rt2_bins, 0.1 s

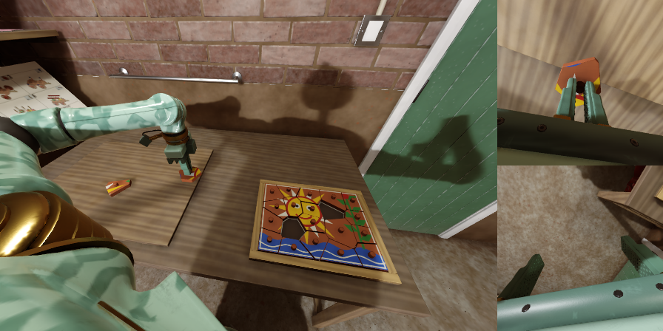R 402 -364 1000, 1 1 -100, 42 91 1, 110. L 382 467 891, 0 0 -100, 78 62 0, 12. Base. Head 37 42. Camera 176 50 1281, 60 45 -67, 60 -80 0

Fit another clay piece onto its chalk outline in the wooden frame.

0 128 128 128 128 128 128 0 131 109 128 128 127 137 255 128 128 128 128 128
